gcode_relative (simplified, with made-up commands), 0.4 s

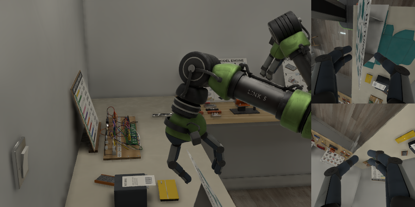R 238 -645 443, 8 -55 -83, 74 59 -31, 21, tips 0 -20 146, 12 18 146, -12 19 147. L 568 -187 316, -33 -1 -95, 95 2 -33, 52, tips 0 35 145, 12 -34 147, -12 -34 147. Base. Camera 739 597 709, -8 -96 -28, -100 9 -1

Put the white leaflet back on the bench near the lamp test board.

T1 G91 G1 X0.0 Y0.0 Z0.0 A0.0 B0.0 C0.0 S21.2
T2 G91 G1 X-9.8 Y-25.3 Z-28.4 A0.0 B0.0 C0.0 S52.3
